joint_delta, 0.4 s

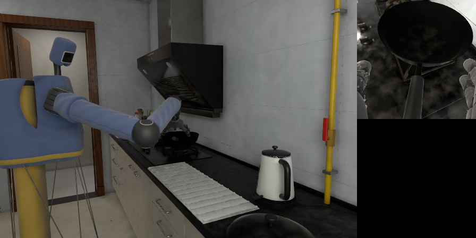R joints 67 51 -61 114 -55 0 169, 782 -70 195, 30 72 -63, 93 -38 0, 152, tips 0 -89 177, 15 90 178, -15 89 178. Torso joints 662. Base. Camera 189 -1662 496, 36 93 -12, 93 -36 -2

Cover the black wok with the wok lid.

R505509500498489511485489t500510499i500489500m500489500 B500500500
